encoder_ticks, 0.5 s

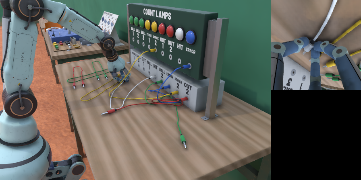R joints -10 -3 116 11 30 -124, 483 109 14, 37 19 -91, -56 83 -5, 8, tips 0 -24 147, 3 2 146, -8 3 149. Torso joints 18. Base. Camera 113 -923 473, 35 83 -43, 91 -41 -3
1936,2016,3367,2170,2387,638,8,0,-24,147,3,2,146,-8,3,149,18,0,0,2048

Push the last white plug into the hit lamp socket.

1934,1995,3370,2163,2407,647,51,0,15,121,-37,-21,96,38,-22,92,18,0,0,2048
